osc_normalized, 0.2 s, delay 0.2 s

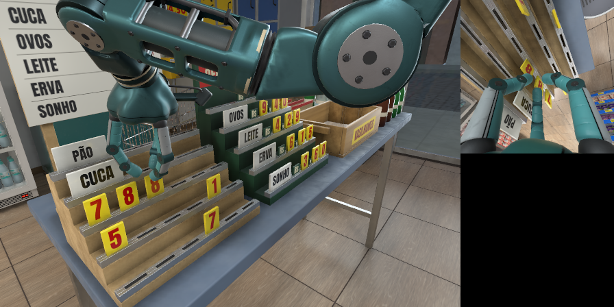R 485 147 164, 15 -1 -99, -44 89 -7, 20, tips 0 -18 153, 16 9 152, -16 9 152. Camera 113 376 354, 60 -71 -38, -77 -63 -3

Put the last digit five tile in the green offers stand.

[-0.037, 0.178, -0.069, 0.000, 0.000, 0.000, 0.73, 0.000, 0.000, 0.000, 0.000, 0.000, 0.000, 0.000, 0.000, 0.000]
